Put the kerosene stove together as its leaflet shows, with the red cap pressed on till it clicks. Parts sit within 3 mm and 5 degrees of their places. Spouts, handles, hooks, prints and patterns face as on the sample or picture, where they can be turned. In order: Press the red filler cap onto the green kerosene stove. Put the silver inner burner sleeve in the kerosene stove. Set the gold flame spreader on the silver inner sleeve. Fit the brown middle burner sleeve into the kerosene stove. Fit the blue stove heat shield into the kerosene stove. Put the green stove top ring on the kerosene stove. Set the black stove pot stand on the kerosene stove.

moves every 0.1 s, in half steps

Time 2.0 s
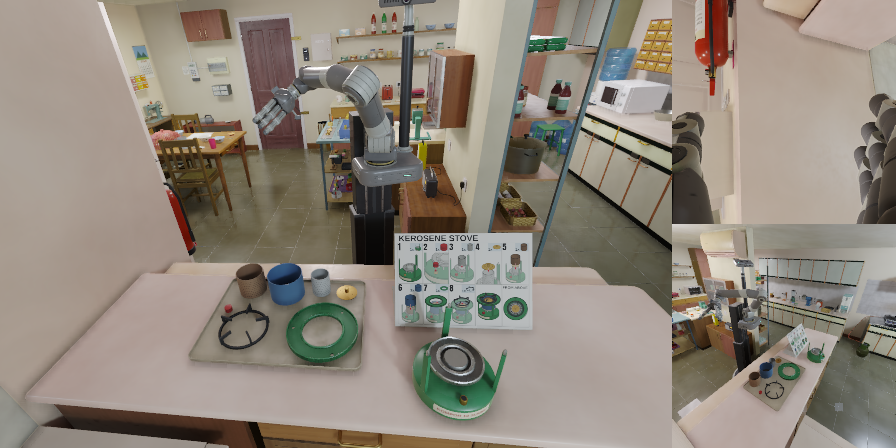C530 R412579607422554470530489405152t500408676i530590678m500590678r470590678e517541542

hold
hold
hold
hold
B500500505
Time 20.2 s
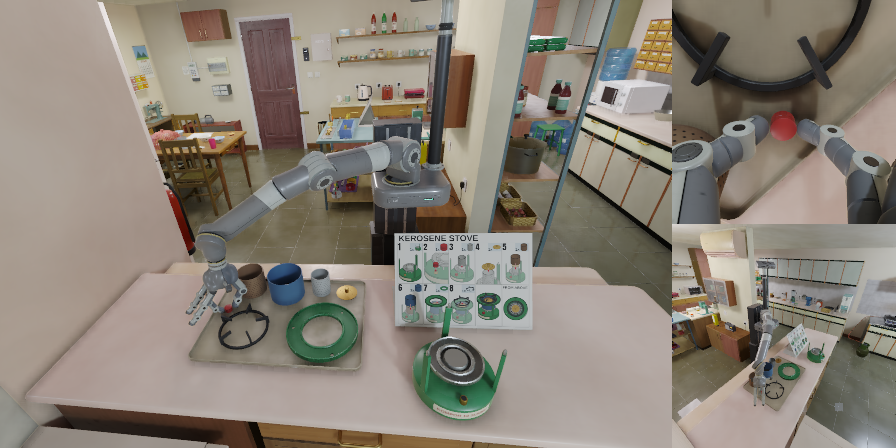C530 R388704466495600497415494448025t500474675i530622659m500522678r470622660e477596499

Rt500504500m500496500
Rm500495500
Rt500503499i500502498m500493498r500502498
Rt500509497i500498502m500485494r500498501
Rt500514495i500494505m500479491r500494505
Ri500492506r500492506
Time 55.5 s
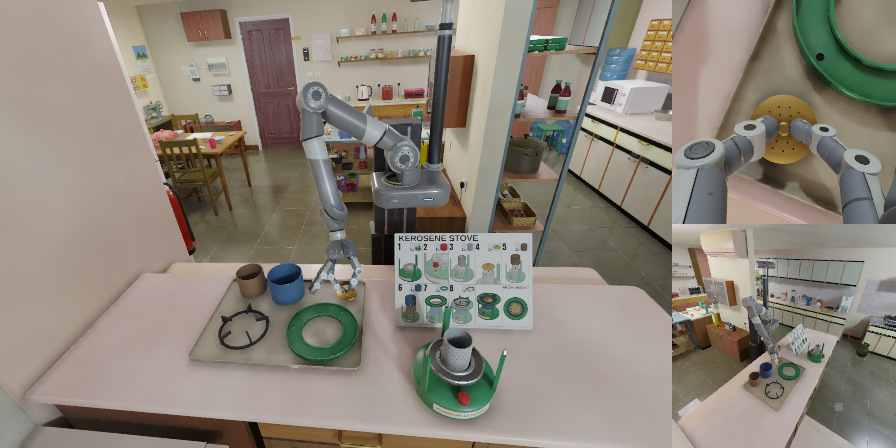C530 R495702481511587452402500478009t500482676i530624658m500515678r470623658e475550550

Rt500511495i500492506r500492506
Rt500511496i500492506m500483493r500492506
Ri500492506r500492506
Ri500492505r500492505
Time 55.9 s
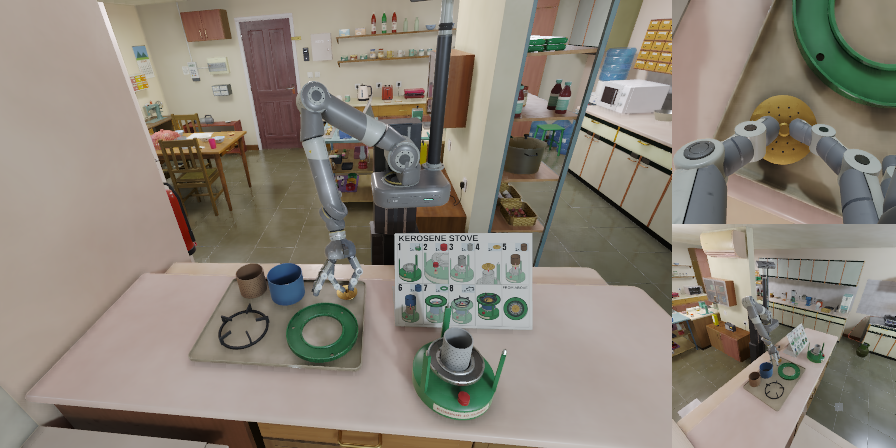C530 R495702481511587452403500478008t500483675i530614666m500515678r470614666e475550550

Ri500492505r500492505
R500490500i500492505r500492505
R500478500i500492505r500492505
R502462496i500492505r500492505
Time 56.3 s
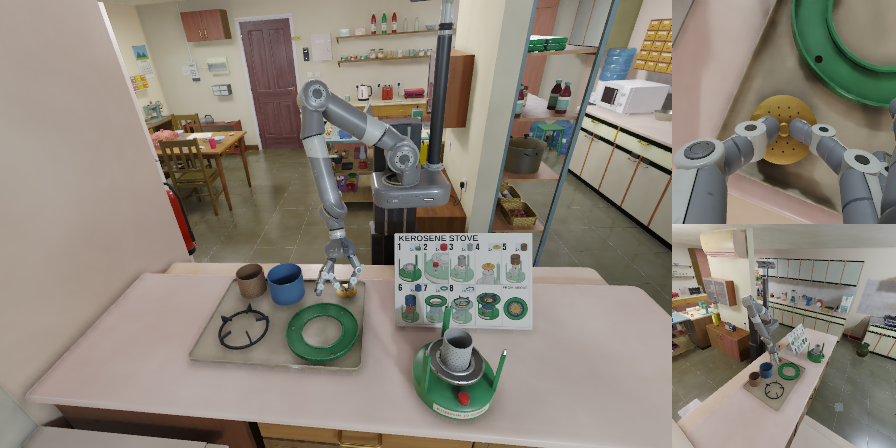C530 R495700481511587452402500478008t500484675i530604672m500515678r470604672e476549551

R505446488i500494503r500492504
R509432472500502500500
R518424451500504500500
R526430432500504500500i500498501r500497501
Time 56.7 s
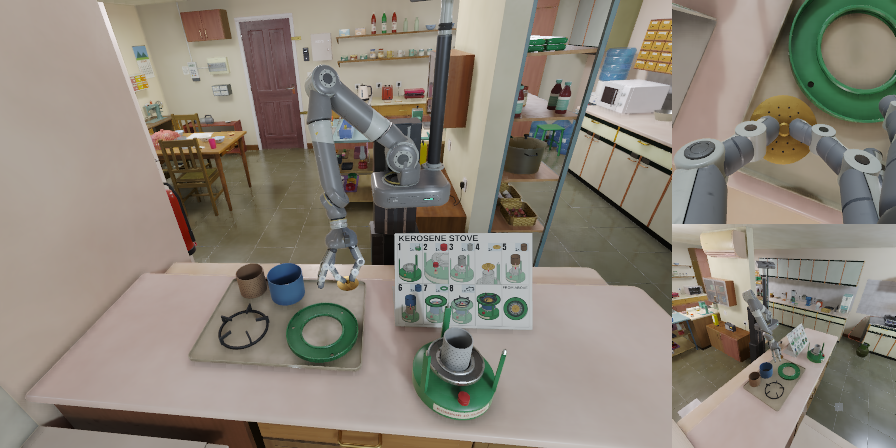C530 R497685474510587452402500480008t500484675i530598675m500515678r470596676e486537553

R531442422500504500500
R535452417499504498500
R539460415497506499500
R542466413498506501500
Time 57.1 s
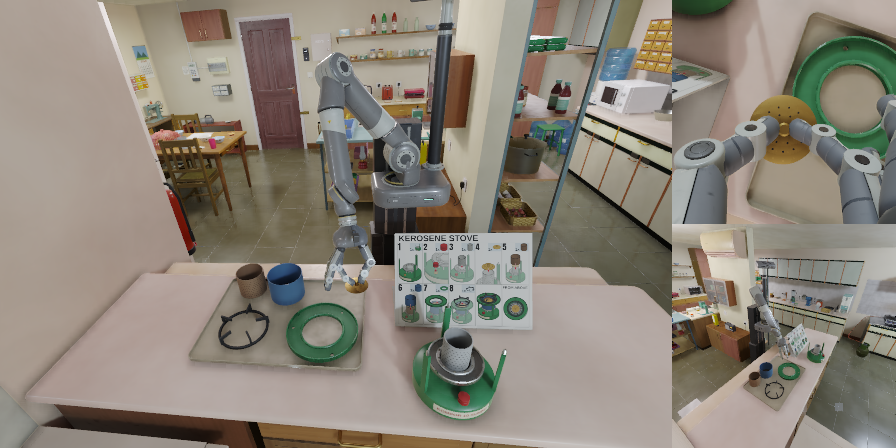C530 R504674456508587451401500484008t500484675i530596676m500515678r470594676e497529541

R547468413500504500500
R550470414500506500500
R552470417498506501500
R557470419498506501500
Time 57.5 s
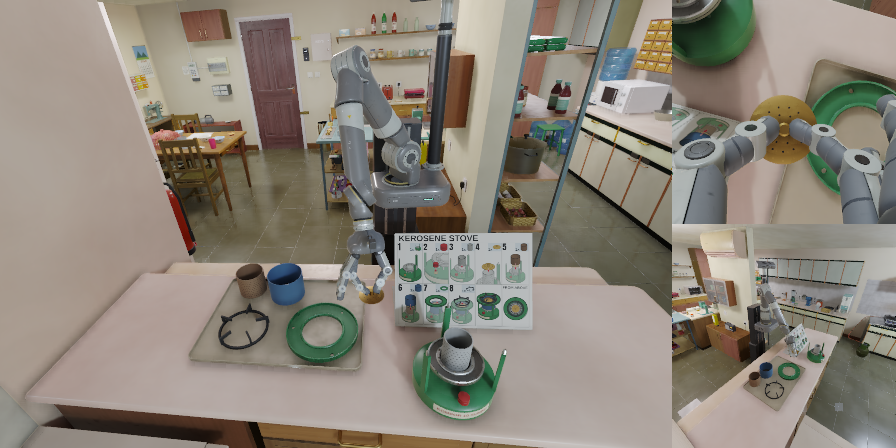C530 R515667437506587451401500488008t500484675i530596676m500515678r470594676e510525526

R558470420500506500500
R559470422500506500500e557494455
R561470426498506501500e551498461
R567468424498506501500e553500460
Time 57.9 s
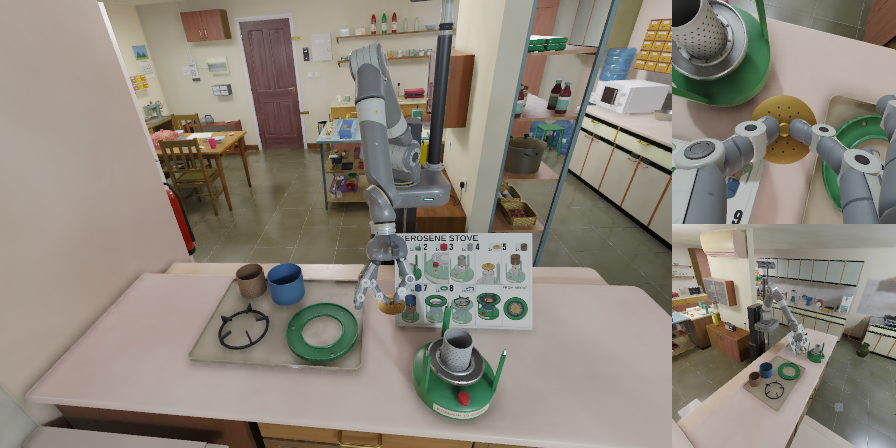C530 R528661420504587451400500492008t500484675i530596676m500515678r470594676e522524516

R573468426500506500500
R575472429500506500500
R572472433498506501500
R574470437498506501500
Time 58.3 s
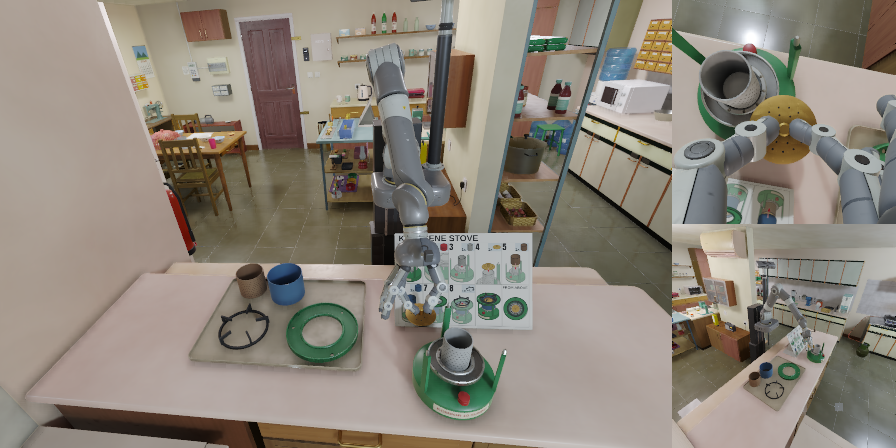C530 R545654403502587450400500497008t500484675i530596676m500515678r470594676e534525508

R576472440500504500500
R570476448500504500500
R557478458
R540484473e512510484
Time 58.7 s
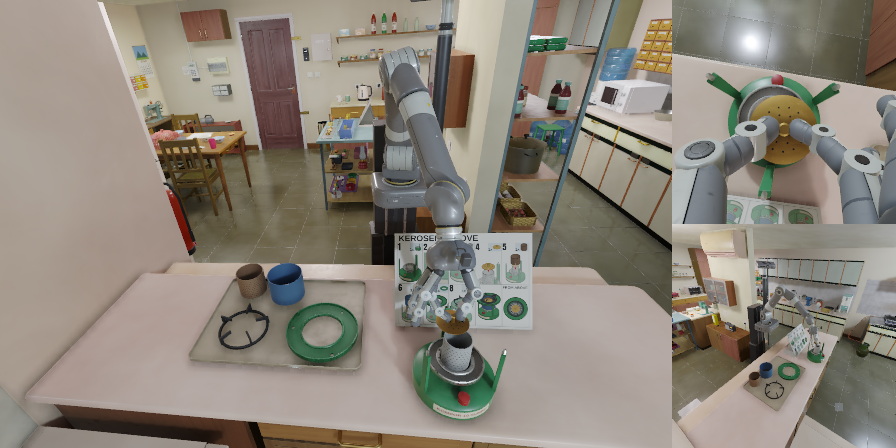C530 R560649392500587451400500500008t500484675i530596676m500515678r470594676e541527501

R523492484e504506491
R508496493e502502496
hold
hold
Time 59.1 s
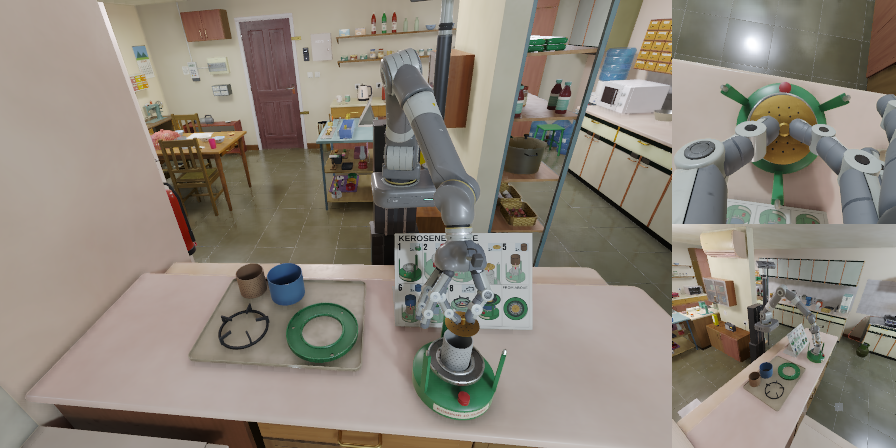C530 R563648390500587450400500500008t500484675i530596676m500515678r470594676e542528500

R500514500
R498528501499502498500
R498540501
R500540500498500501500
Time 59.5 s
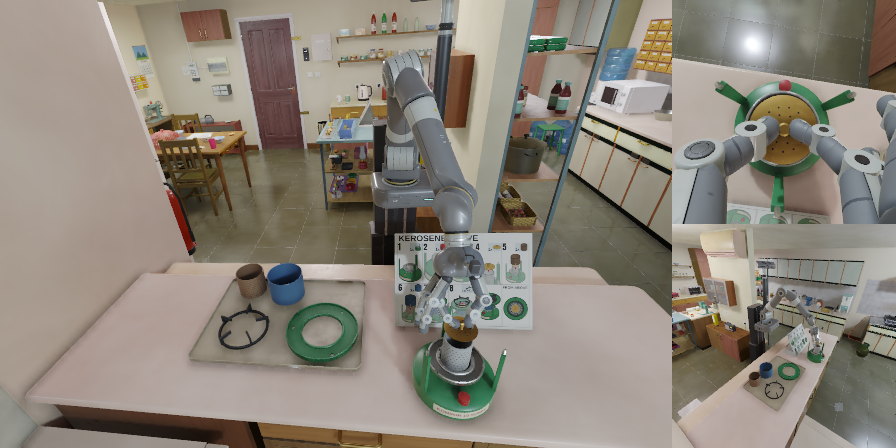C530 R563653390500587450400501501008t500484675i530596676m500515678r470594676e543530497

R500532500
R501522502
R499516503
R498512501
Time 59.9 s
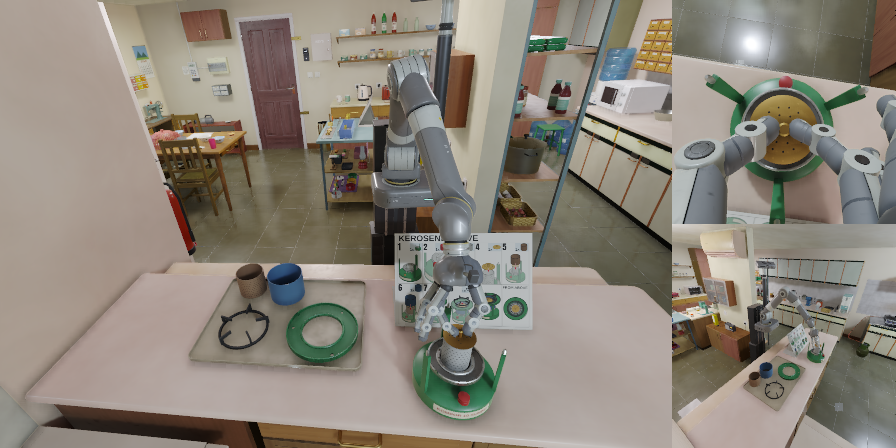C530 R563659390500586450400500500008t500484675i530596676m500515678r470594676e546532495

R500508500
hold
hold
hold
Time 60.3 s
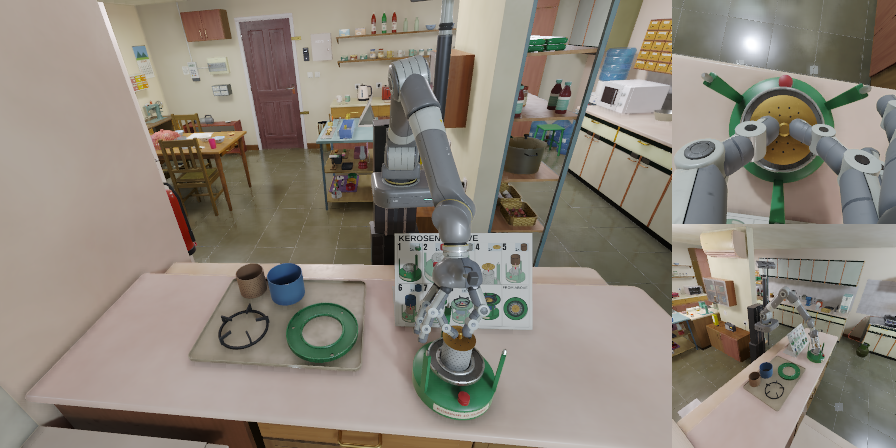C530 R563660390500586450400500500008t500484675i530596676m500515678r470594676e546532494

R500500500t500505498m500491497
R500502500t500499500m500499500
R500502500t500498500m500501500
Rt500497500m500503500
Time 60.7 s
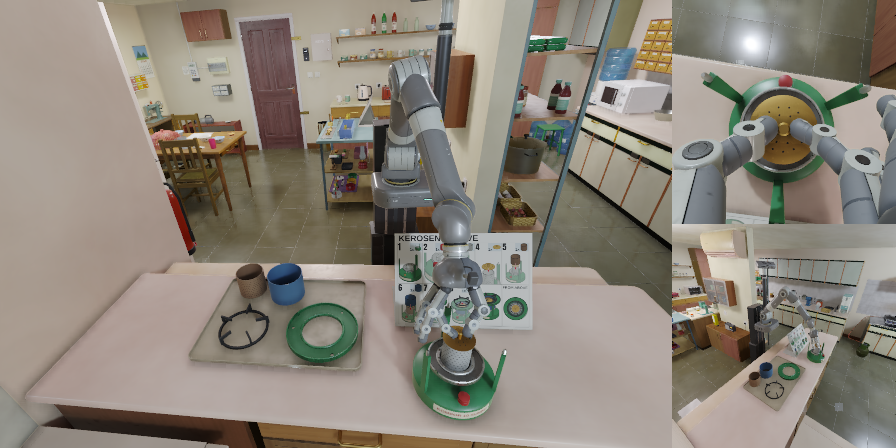C530 R563660390500586449400500500011t500481676i530596676m500516678r470594676e546532494

R500500500t500497500m500504500
R500498500t500495500i500508496m500506500r500509496
R500488500i500517490r500519490
R500478500i500517490r500520489
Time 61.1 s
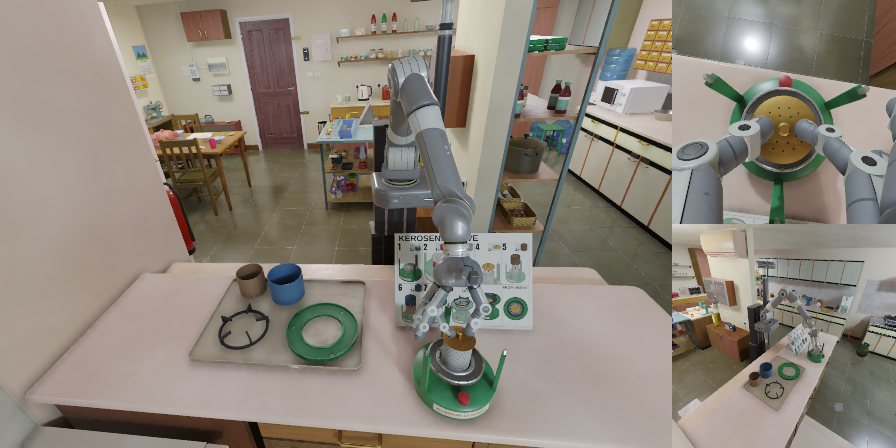C530 R563659390500586450400500500021t500477676i530607670m500522678r470607670e546532494

R500464500t500498500i500515490r500516489
R500454500i500513490r500512491
R500460500i500510492r500509492
R500470500i500507494r500507494
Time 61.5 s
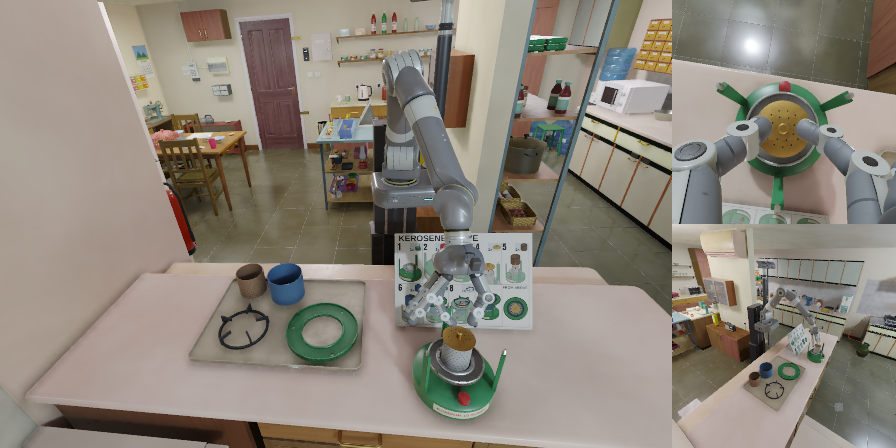C530 R563650390500586449400500501023t500476676i530623659m500522678r470622660e543529499

R500484500
Rr500505496
hold
Ri500502498r500503497
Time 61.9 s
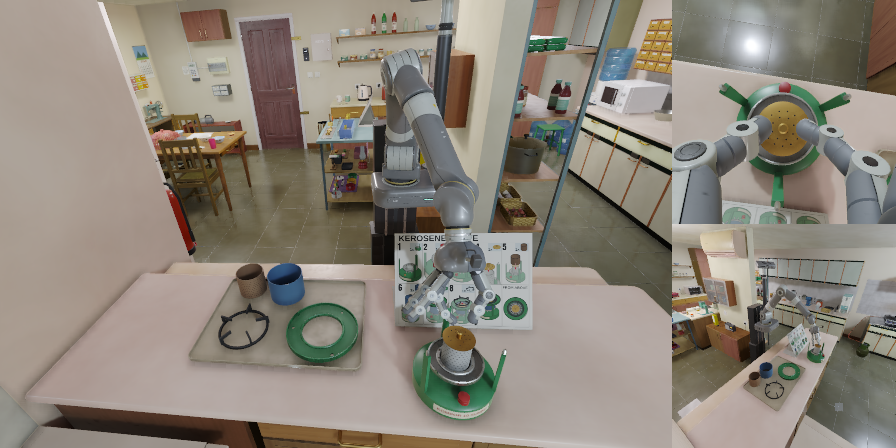C530 R563649390500586450400500500023t500476676i530623659m500522678r470625657e542528500

Rt500499500r500500499
Rt500490504i500498502m500510503r500495504
Rt500468507i500487509m500530506r500485511
Rt500446504i500481513m500552504r500474517
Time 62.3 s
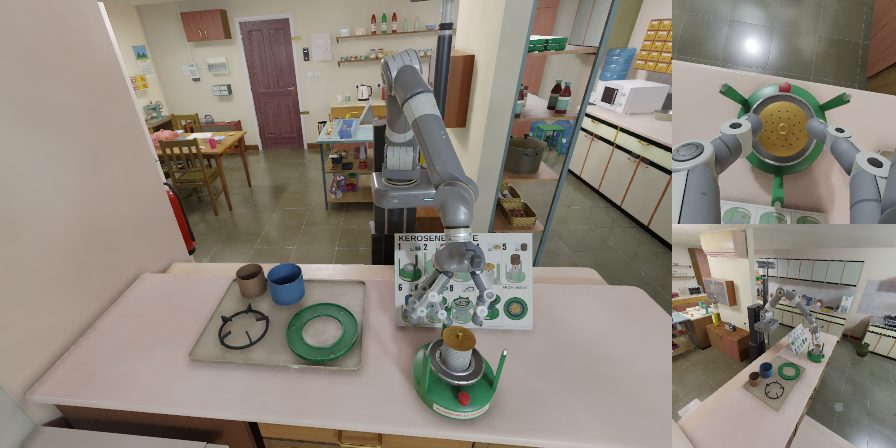C530 R563649390500586450400500500058t500459681i530614666m500541683r470616664e542528500

Rt500443497i500475515m500554498r500472517
Rt500458493i500485507r500480511
Rt500478494m500521494
Rt500489496
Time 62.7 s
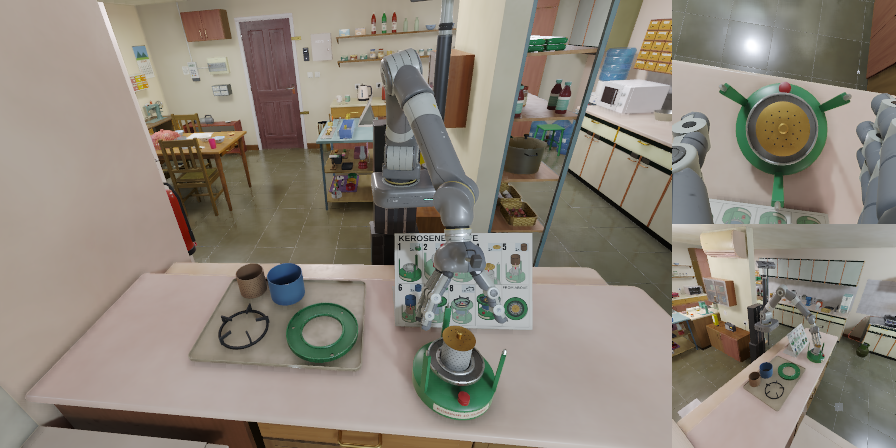C530 R563649390500586450400500500152t500411677i530592678m500588679r470592678e542528500

Ri500498500r500498501
R498500501t500501499i500493501m500497500r500495501
R490502506500502500500t500511499i500486501m500488500r500487500
R477504516500504500500i500488500
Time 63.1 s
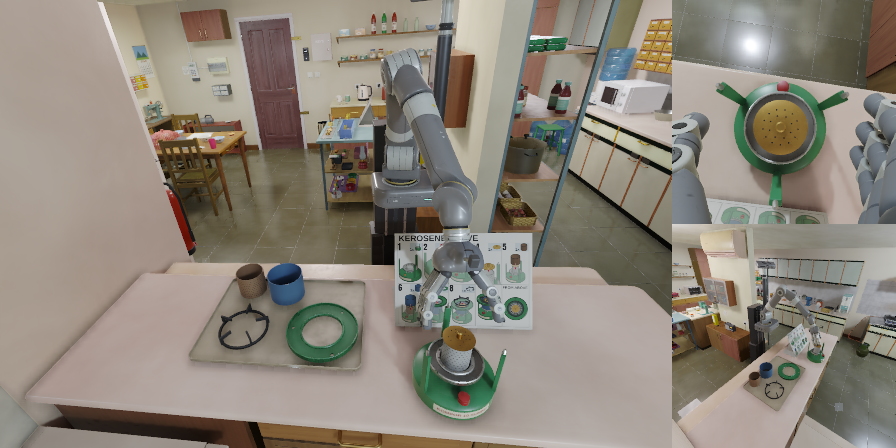C530 R562649391499586450400500501142t500416677i530582679m500581679r470582679e542528500

R455506530500506500500t500510499i500489499m500490499r500490499
R436508541498510501500t500508499i500489499m500490499r500490499
R423512551497514499500t500507500i500495500m500496500r500495500
R419512556497516499500t500506500i500496500m500495500r500495500
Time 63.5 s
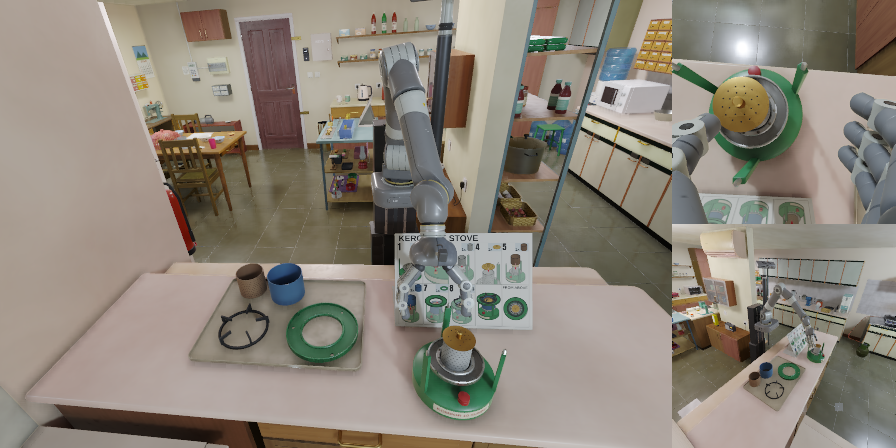C530 R547651400495586448401501510123t500425676i530572678m500572678r470572678e541524506

R413514557500516500500t500498501i500497501m500498501
R413514557500518500500t500498500i500498500m500497500
R413514557498520501500t500502500m500499500
R416514558499520503500i500498500m500499500r500497500
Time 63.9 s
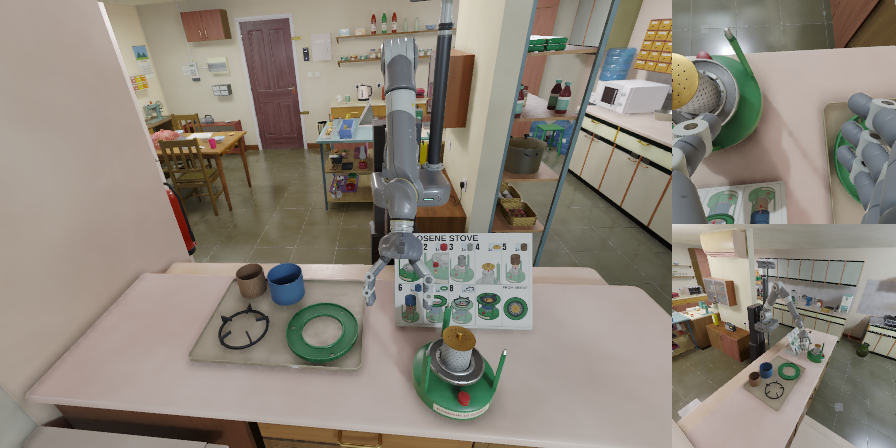C530 R527654413488585449403501524120t500426676i530569678m500569678r470570678e542521512

R416514558499522503500i500500499r500499500
R413514557498522501500t500503500i500498500m500498500r500498500
R415512556497522502500t500501500i500501500m500500499r500501500e538500494
R413512557498524504500e531504489
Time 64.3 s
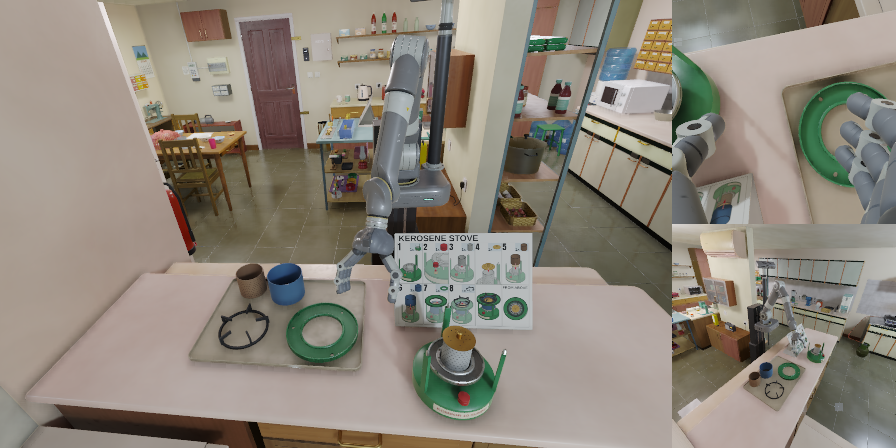C530 R508658426479584450408501540116t500428676i530569678m500568678r470569678e550520513

R414512554499526503500m500501500e520508486
R413514557499524503500e512510481
R413514557498524504500e504510479
R413514557498526504500e499512478
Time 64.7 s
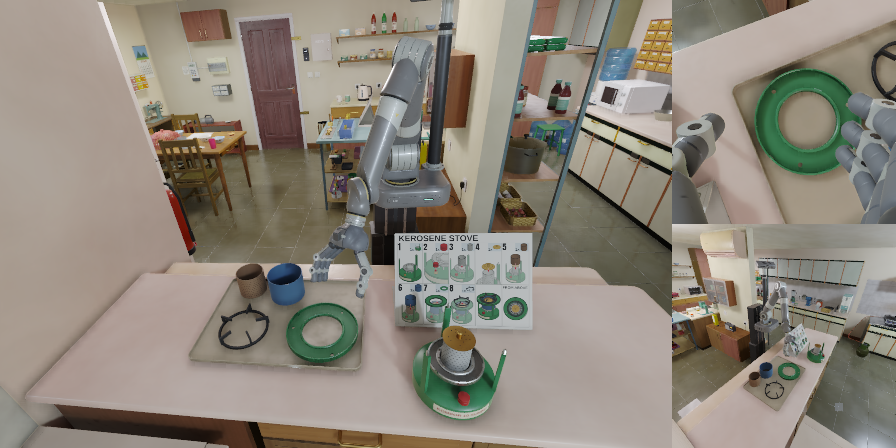C530 R488661439469583453418501557118t500428676i530569678m500569678r470569678e551521509

R413514557499526503500e493516476
R415514556499524503500
R415514556499524503500
R415514556499524503500
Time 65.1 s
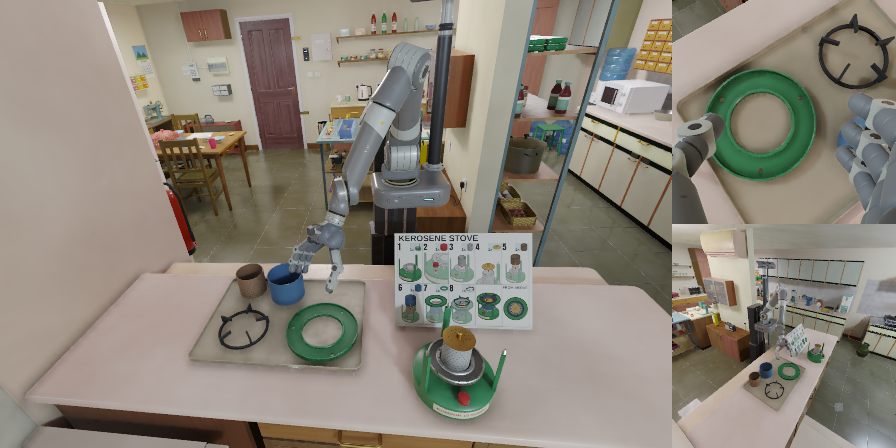C530 R469664452459582459430500571117t500428676i530569678m500569678r470569678e548525504

R415514556498524504500
R415512556498524504500e465520476
R414512554499522503500e457520481
R413514557499522503500e456524479
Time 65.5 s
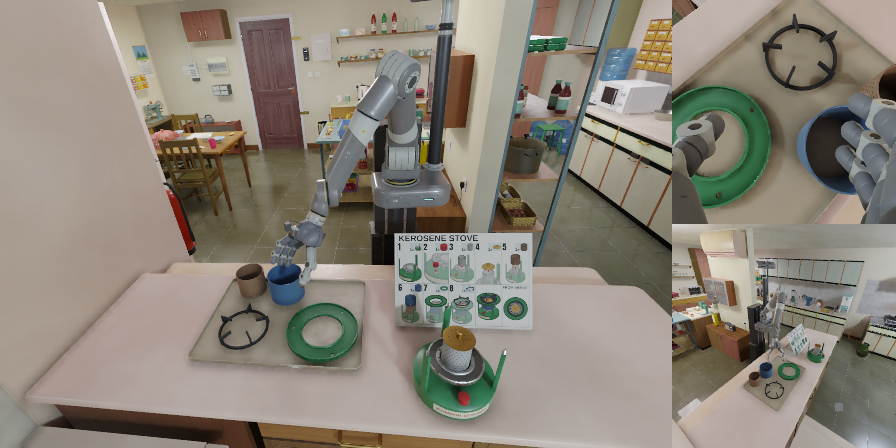C530 R449667465451580466443500582117t500428676i530569678m500569678r470569678e539529499

R415514556499522503500
R415512556499520503500
R415514556499520503500
R413514557499520503500
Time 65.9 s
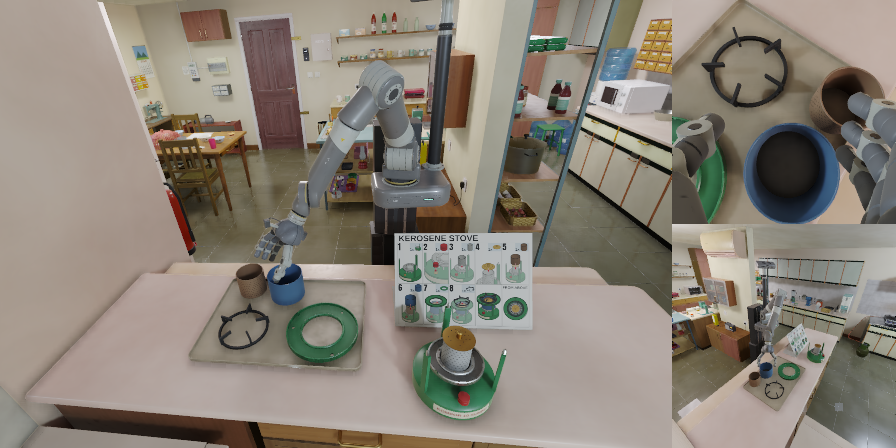C530 R429670478445579474457500590117t500428676i530569678m500569678r470569678e528535496

R415514556499518503500
R416512555499516503500e440526504
R425510550499514503500e443522510
R435508544499512503500
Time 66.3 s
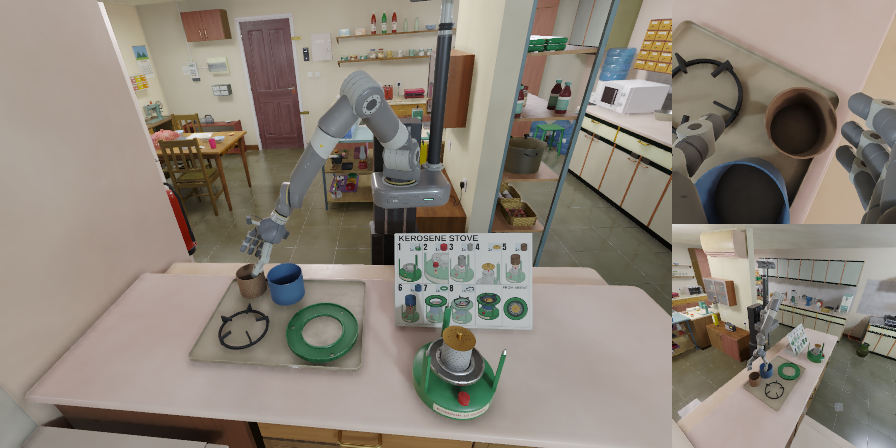C530 R411673490441578480468500595117t500428676i530569678m500569678r470569678e514541497

R457506529
R475504517501504502500
R489500509
hold
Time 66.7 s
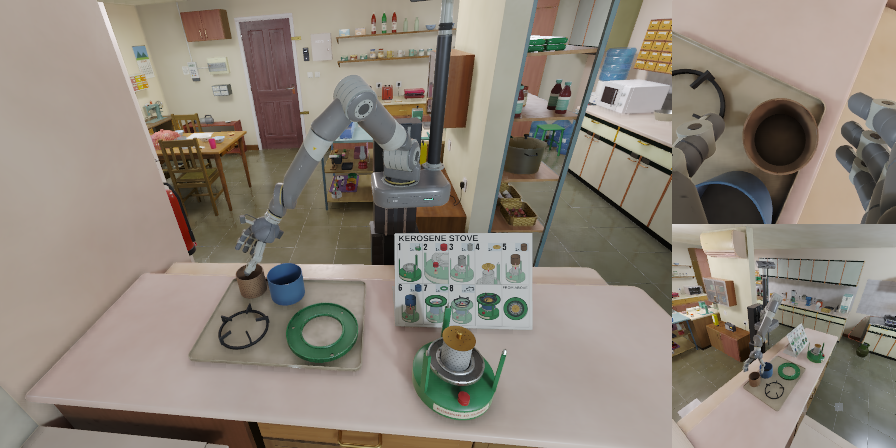C530 R406674493440578482471500596117t500428676i530569678m500569678r470569678e509543498

R500498500500500500500
hold
hold
R502510499
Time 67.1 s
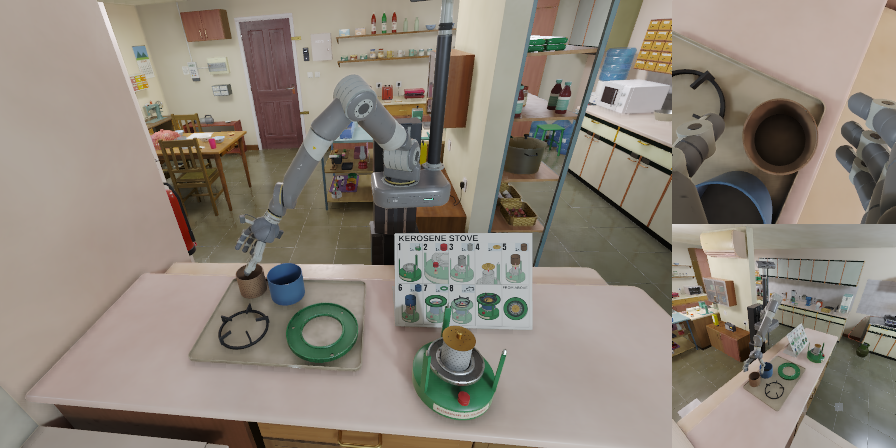C530 R406674493440578482471500596117t500428676i530569678m500569678r470569678e509543498

R502522499
R499540498
R499554498
R502556499e487552466
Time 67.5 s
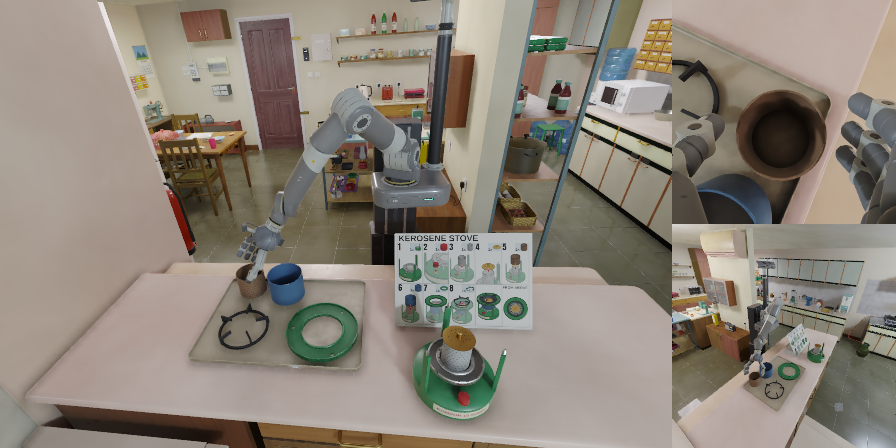C530 R406684493441578482471500596117t500428676i530569678m500569678r470569678e507551492

R503550501e489546472
R501538502e491538477
R500526500e495526484
R500518500e497518490
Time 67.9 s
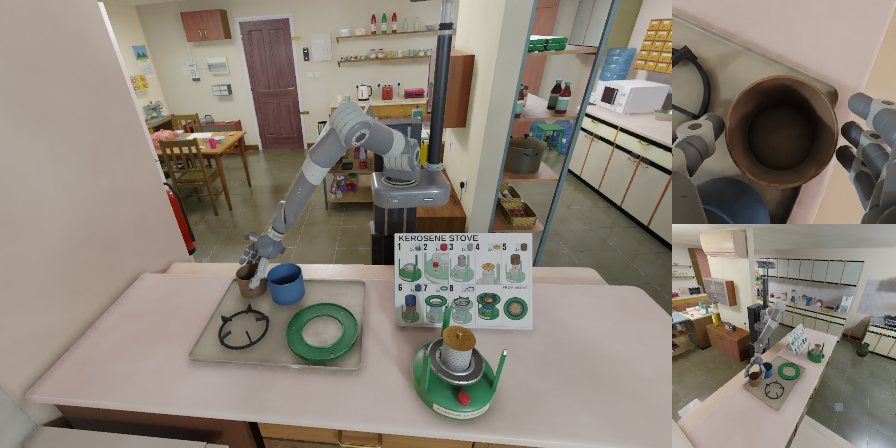C530 R406691493440578482471500596117t500428676i530569678m500569678r470569678e505559487

R502514499e498514492
Re500508496
R500502500
hold
hold
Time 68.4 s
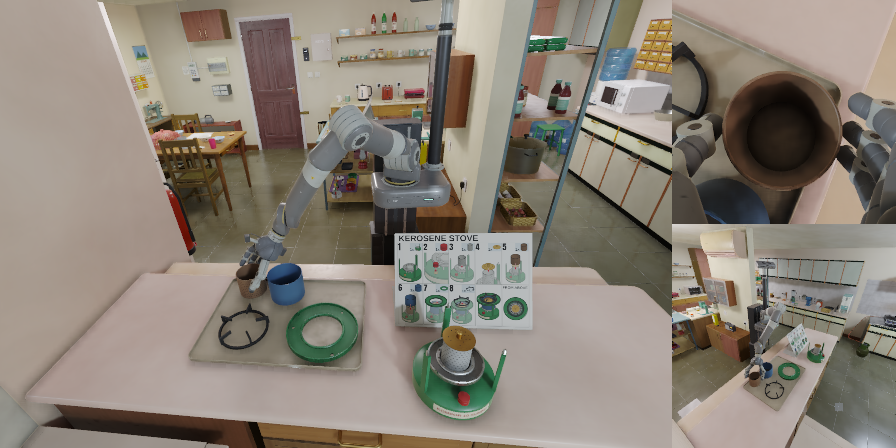C530 R406693493440578482471500596117t500428676i530569678m500569678r470569678e505561486

Rt500505500i500496500m500496500r500496500
R500502500i500495500m500495500r500495500
Ri500495500r500495500
Rt500503500i500495500m500495500r500495500
Ri500495500m500495500r500495500
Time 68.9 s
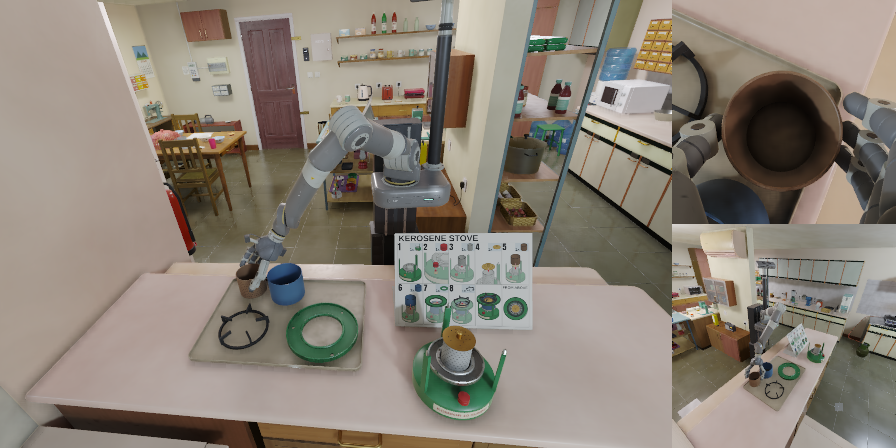C530 R406693493440578482471500596108t500433676i530564678m500564678r470564678e505561486

Rt500502500i500495500m500495500r500495500
Rt500503500i500495500m500495500r500494500
Rt500504500i500495500m500495500r500495500
Rt500504500i500495500m500495500r500495500
